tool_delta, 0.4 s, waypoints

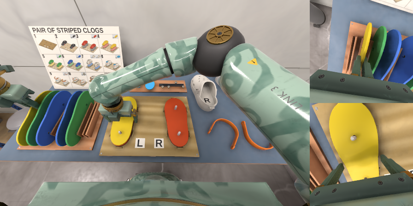R -146 431 208, -1 100 0, 100 1 -3, 110. L -501 367 238, 0 100 10, 100 0 0, 6. Base. Head 0 55. Camera 456, 0 82 57, 100 0 0

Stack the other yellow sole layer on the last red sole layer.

R500499493500500500500 L501500494500500501501 B500500500 E501500
